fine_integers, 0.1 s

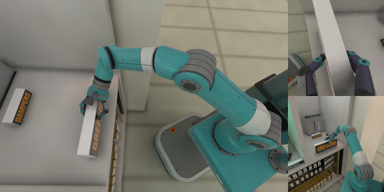R 513 -314 95, 58 36 -73, 71 -66 23, 37, tips 0 -31 122, 10 20 122, -10 20 123. Camera 441 -92 641, -23 -34 -91, -89 46 6
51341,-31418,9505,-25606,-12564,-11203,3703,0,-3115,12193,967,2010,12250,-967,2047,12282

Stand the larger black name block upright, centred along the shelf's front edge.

51192,-31596,8795,-25703,-12597,-11142,2229,0,-532,11400,967,183,11631,-967,126,11639
